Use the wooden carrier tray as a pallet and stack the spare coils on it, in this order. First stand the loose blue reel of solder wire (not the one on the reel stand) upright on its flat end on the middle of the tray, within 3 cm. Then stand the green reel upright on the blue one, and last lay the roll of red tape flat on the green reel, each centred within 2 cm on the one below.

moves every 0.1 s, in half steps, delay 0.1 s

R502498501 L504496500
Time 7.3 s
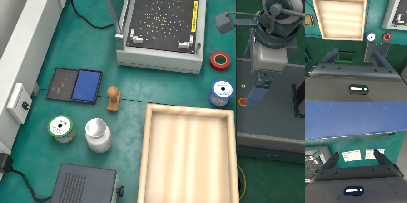C560 R494661522500600500513500599110e581632511 L556637340500600500513500599110e624568281

hold
L504500500499500502500
L500506500500500504500
L497512501500498506500e506526500
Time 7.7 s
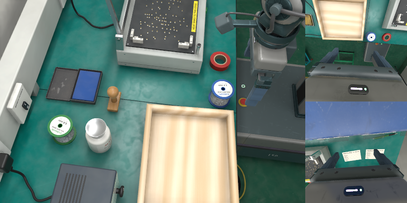C560 R494661522500600500513500599110e581632511 L556637340500600500513500599110e624568281

L493518502501498509500e510544502
L490524503502496512500
L486530503501496513500
L483536506502494516500
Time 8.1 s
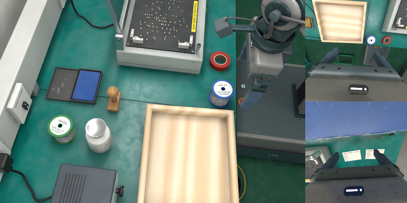C560 R494661522500600500513500599110e581632511 L554641340494600501511500599110e625573281

L479542509503494519500
L479546509502492522500
L479550511501490524500
L477550515501488524500
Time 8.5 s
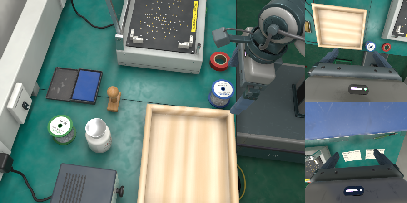C560 R494661522500600500513500599110e581632511 L550649341483599502507500600110e628586283

L476552516502486527500
L476554518502484527500
L477554521502482529500
L479552522500480528500
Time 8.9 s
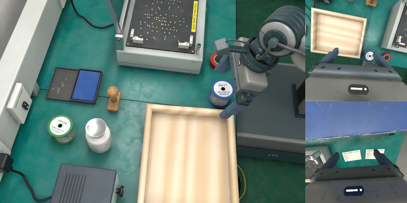C560 R494661522500600500513500599110e581632511 L545659344469595501499499600110e634605288

L482550523499478530500
L486546525500478528500
L490544526500476528500
L494542526498474527500
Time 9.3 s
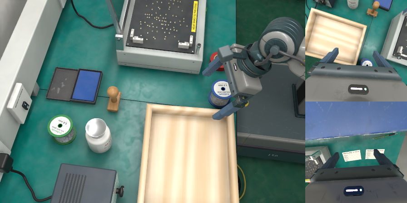C560 R494661522500600500513500599110e581632511 L542668348453588496487497599110e643626301

L498538527496472526500
L502534527497470525500
L509528527496470522500
L514524525494470521500
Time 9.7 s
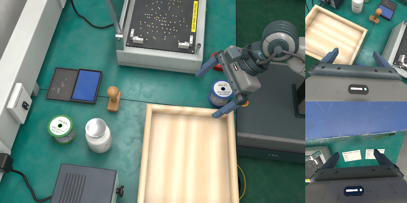C560 R494661522500600500513500599110e581632511 L541675352442580486471495595110e653644319

L518520526493470519500
L522516526493470517500
L526512526492470514500
L529510524490472513500
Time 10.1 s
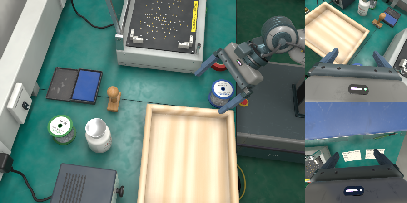C560 R494661522500600500513500599110e581632511 L544679356438573472455495589110e662656341

L531506525491472512500
L532502523492474510500
L532498523491476507500
L531496521491478505500
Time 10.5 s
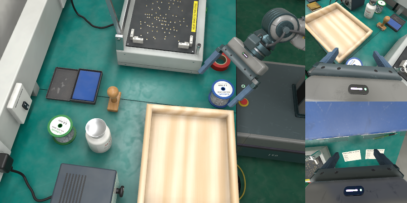C560 R494661522500600500513500599110e581632511 L549680360439567459441496581110e669661364

L529496520492480503500
L527494519492482503500
L526494517493484502500
L522494515495486502500
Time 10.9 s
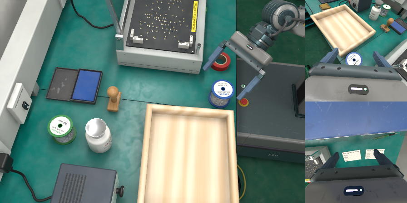C560 R494661522500600500513500599110e581632511 L553680364443564448432498573110e673661381

L519494512496490500500
L516494508497492501500
L512494507497494501500
hold
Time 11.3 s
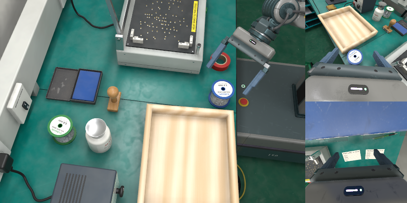C560 R494661522500600500513500599110e580632511 L556679366446562443428500569110e675660391

hold
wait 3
L503498499
L503496499
hold
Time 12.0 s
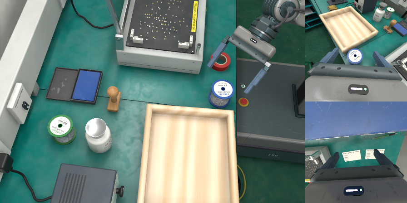C560 R494661522500600500513500599110e581632511 L557679366446562442427500568110e676660394

L503496499
hold
hold
L501506498500500500469
L498516495
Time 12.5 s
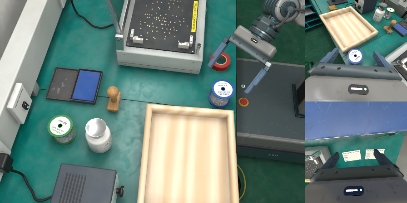C560 R494661522500600500513500599110e581632511 L557679366446562442427500568110e676660394

L495534491
L492548488
L490556487
L488556487
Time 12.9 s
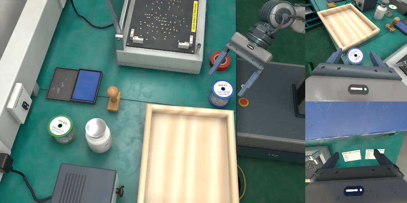C560 R494661522500600500513500599110e581632511 L556685365446562442427500568079e675660391

L491544490
L497532492500500500460
L500518496500500500460
L501512498500500500460
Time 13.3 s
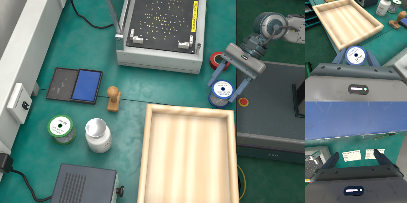C560 R494661522500600500513500599110e581632511 L554692363446561442427500568064e674661386

L501512498501500498490
L501512498501500498490
L501512498501500498490
hold
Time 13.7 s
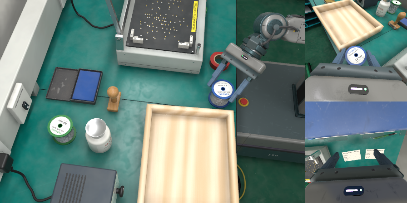C560 R495661522500600500513500599110e580632511 L554692363446560442427500568063e674661386

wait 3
L501506498
L501500498
L499486497
L496468494
L488446487501502498500
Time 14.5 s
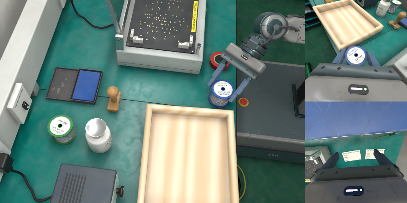C560 R494661522500600500513500599110e580632511 L554692363446561442427500568063e674661386

L480432479500506500500
L468428462502510501500
L455436439499516502500
L448456415499518502500
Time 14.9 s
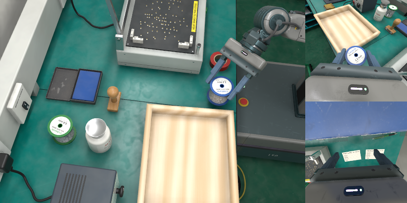C560 R494661522500600500513500599110e580632511 L551683360445562444429500570063e670662379

L444474396500520500500
L446492386500520500500
R504496501 L449500385500520500500
L453510391499520502500
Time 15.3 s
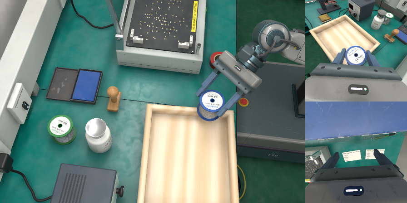C560 R494661522500600500513500599110e581632511 L541678344439562451437500578063e661658346

L458514400497518501500
L464516412497514501500
L467514427498510499500
L473512442500506500500
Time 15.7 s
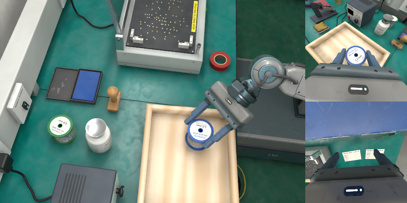C560 R494661522500600500513500599110e581632511 L533681325434562458446500584063e655644319

L480508453500504500500
L487504467
L493500480499502502500
hold
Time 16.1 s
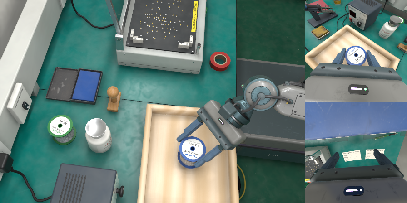C560 R494661522500600500513500599110e581632511 L528684316433562460449500586063e651638312

L501496498
hold
hold
hold
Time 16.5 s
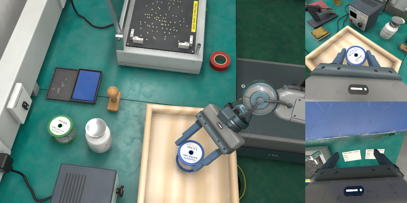C560 R494661522500600500513500599110e581632511 L527685314432562460449500586063e651638312

hold
L503492503
L505490504
hold
L505492504
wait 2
L503500503
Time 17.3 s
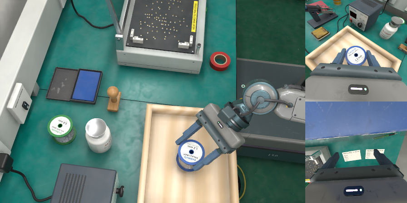C560 R494661522500600500513500599110e581632511 L527684315432562460449500586063e651637311

L503508503
L505520504
L506528502
L506528502
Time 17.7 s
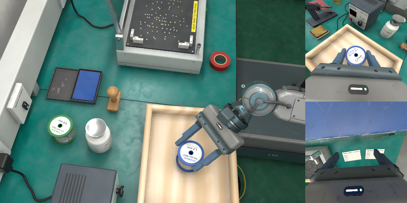C560 R494661522500600500513500599110e581632511 L527687315432562460449500586063e651639313

L506522502
L506512502
L504514501500500500528
L504514500503498499500
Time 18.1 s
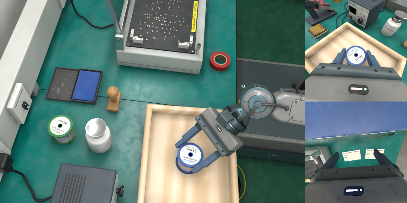C560 R495661522500600500513500599110e581632511 L528690315432561460450501586063e652641316

hold
hold
hold
hold
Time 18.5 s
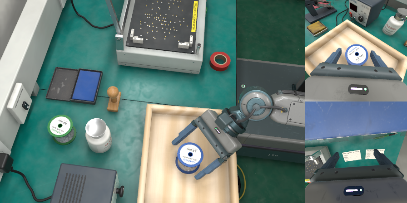C560 R494661522500600500513500599110e581632511 L528692315432562460449500586092e652642317

L506494502
hold
hold
hold
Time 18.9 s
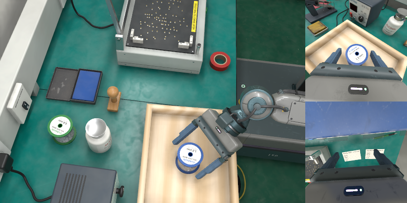C560 R495661522500600500513500599110e581632511 L528692315432562460449500586092e652642317

hold
L501490503
L501482503
L496470500
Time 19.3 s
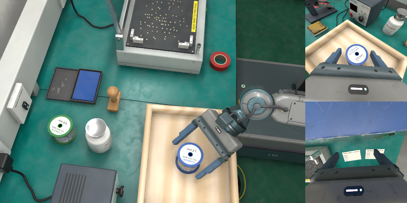C560 R494661522500600500513500599110e581632511 L528692315432562460449500586092e652642317

L487460499
L470450495500496500500
L452444492500492500487
L428440493500488500500
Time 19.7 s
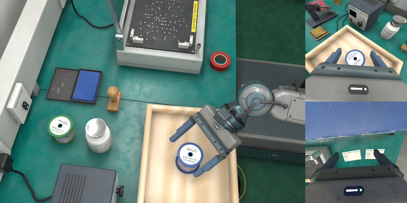C560 R495661522500600500513500599110e581632511 L525685314433562459448500585092e650640314

L409440496500486500500
L394442508500484500500
L386444517500482500500
L379448528499482502500
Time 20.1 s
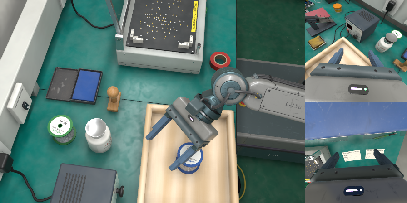C560 R494661522500600500513500599110e581632511 L509676314437562453441500581079e635645319

L378454536499482502500
L377460544499482502500
L380468547497482501500
L379476551497480501500
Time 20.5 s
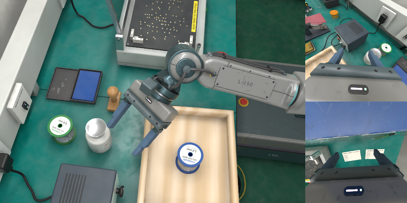C560 R494661522500600500513500599110e581632511 L487669319442562447432500573079e611651338

L380486554497480501500
L384496555499482502500
L393506554499484502500
L406512547499486502500
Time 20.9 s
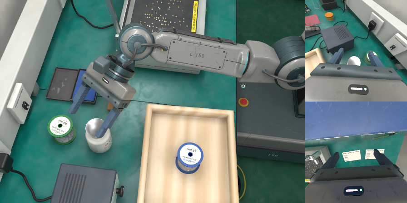C560 R494661522500600500513500599110e581632511 L466667328448561440424500565079e587647358

L419516541499488502500
L437516533
L451516526499496502500
L467510519
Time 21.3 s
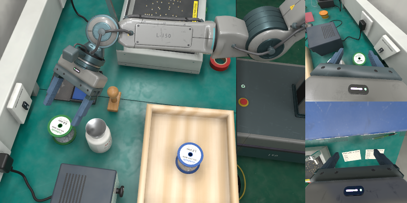C560 R494661522500600500513500599110e581632511 L452670335452560436420500560079e571637370

L479506511
L491502507
L499500504500500500500
hold
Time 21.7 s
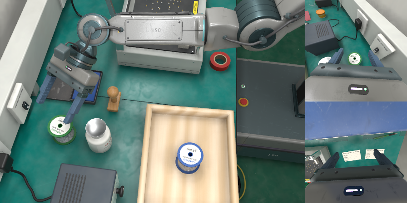C560 R494661522500600500513500599110e581632511 L448672337452560436420500560079e565632373

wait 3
L503496499
L503496497
hold
L503496497
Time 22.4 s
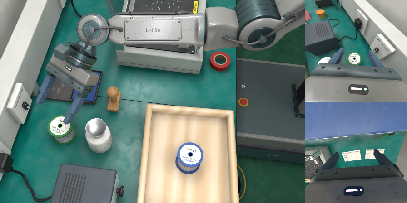C560 R494661522500600500513500599110e581632511 L448672337452560436420500560079e565632373

hold
hold
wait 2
R502496501e496500500 L504502501e495500502
Re493508502 L504512501e495510502
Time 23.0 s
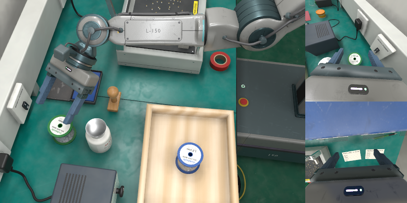C560 R494661522500600500513500599110e581632511 L448672337452560436420500560079e565632373

Re488516502 L504522501e495522502
Re488522502 L502530501e495530502
Re487524501 L502534501e493534502
Re487524501 L502534501e493532502
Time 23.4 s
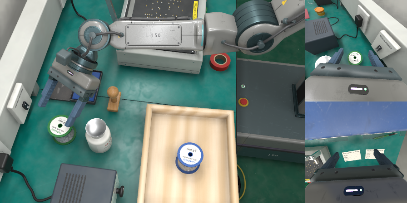C560 R494661522500600500513500599110e580635511 L448677337452560436420500560079e565636373

Re488520502 L502528501e495526502
R503498499 L502518501e495516502
hold
hold
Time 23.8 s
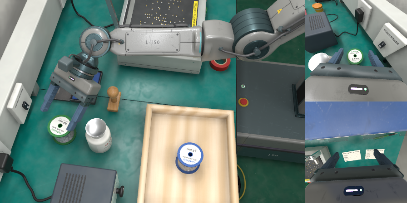C560 R494661522500600500513500599110e578639511 L448682337452560436420500560079e565642373

R504498501
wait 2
R502498501
hold
L501500498
L498508495
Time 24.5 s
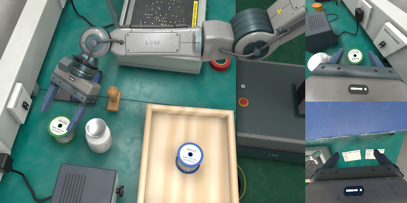C560 R494661522500600500513500599110e578639511 L448682337452560436420500560079e565642373

L494518489
L490528483
L493536486
L498540493
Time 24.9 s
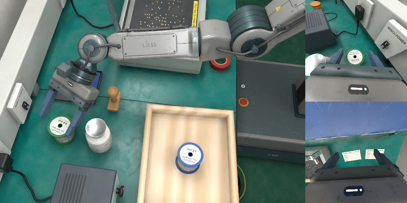C560 R494661522500600500513500599110e578639511 L446686335452560436420500560079e563640373

L503536499
L504528501500500500460
L504514501500500500460
L504508500500500500460
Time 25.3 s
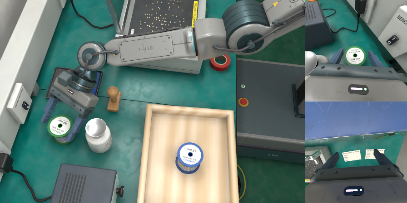C560 R494661522500600500513500599110e578639511 L446693334452560436420500559079e560636373

hold
L504496500500500500460
L504496501500500500490
L504496501500500500490
L504496501500500500490
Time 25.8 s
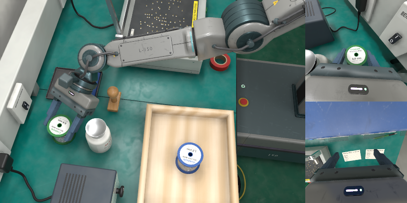C560 R494661522500600500513500599110e578639511 L446694334452560436420500559063e559635373

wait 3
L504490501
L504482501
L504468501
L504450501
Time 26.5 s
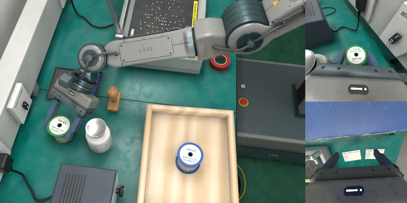C560 R494661522500600500513500599110e578639511 L446694334453560436420500559063e560636373

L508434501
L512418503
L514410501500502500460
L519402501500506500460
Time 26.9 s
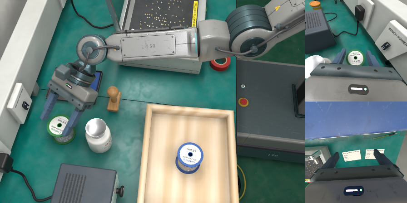C560 R495661522500600500513500599110e578639511 L446684334452560436420500559064e563639372

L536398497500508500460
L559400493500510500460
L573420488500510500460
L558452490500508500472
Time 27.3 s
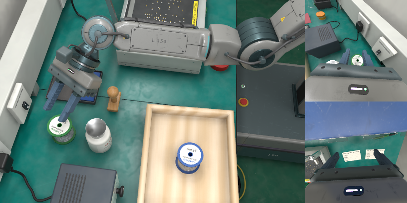C560 R494661522500600500513500599110e578639511 L451667334450560438422500563028e569646368

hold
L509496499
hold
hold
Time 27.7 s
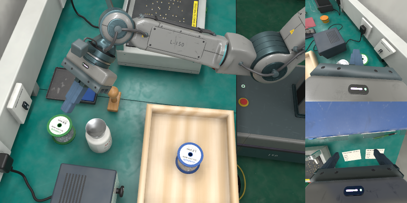C560 R495661522500600500513500599110e578639511 L458662333448560440425500566000e575650364

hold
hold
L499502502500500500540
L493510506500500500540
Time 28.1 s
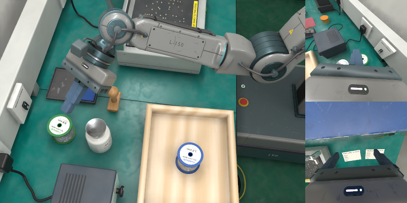C560 R494661522500600500513500599110e578639511 L458662333448560440424500565000e575650364

L485526511500498500540
L479540515500496500540
L470556521499494502540
L467566524499492502539
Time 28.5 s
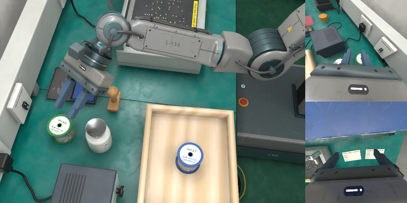C560 R494661522500600500513500599110e578639511 L456666334449561439424500565040e574649366

L468568522499490502500
L474558518500492500500
L483544510500494500500
L491528505
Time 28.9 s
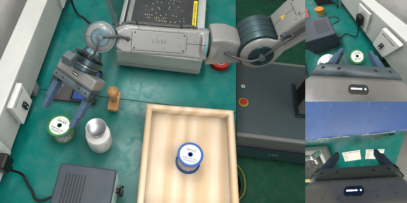C560 R494661522500600500513500599110e578639511 L450678337451560436420500561079e568645372

L497512503
L502504501
hold
hold
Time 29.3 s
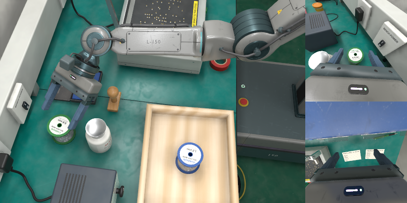C560 R494661522500600500513500599110e578639511 L448682338452560436420500559079e566643374

L500502496
L496510490
L488520482
L485528479
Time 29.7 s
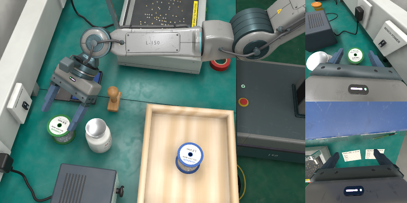C560 R494661522500600500513500599110e578639511 L448683337452560436420500560079e565642373

L490536483
L497540492
L503536499
L504526501500500500460
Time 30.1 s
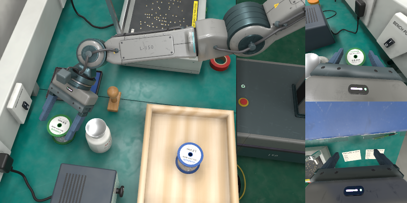C560 R494661522500600500513500599110e578639511 L445690334452560436420500559079e561637373

L504514500500500500460
L504506500500500500460
L504498500500500500460
L504496501500500500490
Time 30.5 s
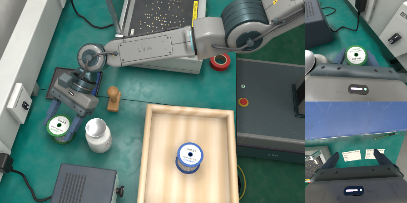C560 R495661522500600500513500599110e578639511 L445694334452560436420500559062e559635374

L504496501500500500490
L504496501500500500490
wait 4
L504492501
L504484501
L504470500
